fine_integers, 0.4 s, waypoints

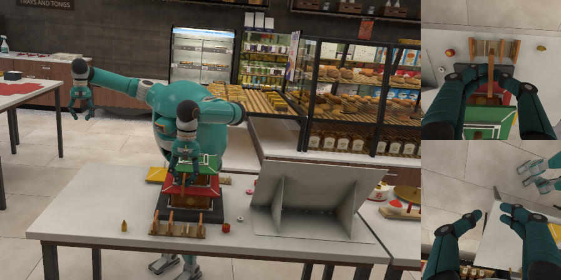R 472 -232 213, 0 0 -100, -85 53 0, 31, tips 0 -24 145, 12 23 146, -12 24 146. L 568 516 184, 1 1 -100, 63 -78 0, 3, tips 0 10 145, 12 -10 146, -12 -9 146. Base. Camera 1332 1192 678, -75 -57 -32, -63 78 8
47249,-23154,21331,15288,-27442,37,3068,0,-2424,14508,1152,2348,14632,-1151,2361,14619,56787,51572,18388,-29547,-10403,-240,301,0,1041,14479,1151,-997,14601,-1152,-942,14643,0,0,0

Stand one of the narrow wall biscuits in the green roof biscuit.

47252,-23167,21319,15289,-27445,31,3097,0,-2495,14518,1152,2394,14614,-1152,2371,14613,54074,43617,25465,-29419,-10189,-559,0,0,-98,13961,1152,-227,14270,-1152,12,14242,-3,18,3
